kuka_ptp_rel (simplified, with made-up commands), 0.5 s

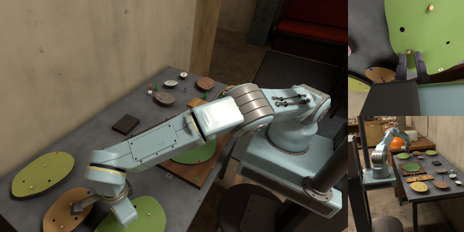R joints -70 66 -28 56 7 77 133, 417 579 863, -1 -1 -100, -94 35 0, 17. Torso joints 520. Base. Camera 165 752 1445, 37 -67 -64, -85 -52 5

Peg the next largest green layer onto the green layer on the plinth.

PTP_REL {A1 0.10, A2 0.34, A3 0.12, A4 -0.17, A5 0.26, A6 -0.29, A7 0.14}
